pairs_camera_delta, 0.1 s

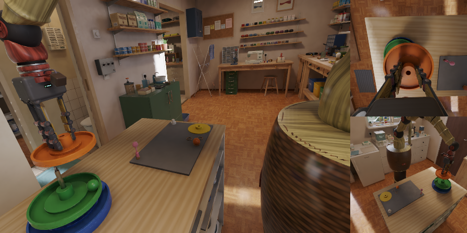R -322 61 487, 10 92 38, 38 -39 84, 37. Base. Camera 458, -10 -92 -37

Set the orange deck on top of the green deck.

position x=-20 y=+20 z=-27 rotation rx=-0.3 ry=-0.1 rz=+0.3 grip=-10 | base forward=+0 left=+0 turn_left=+0.0
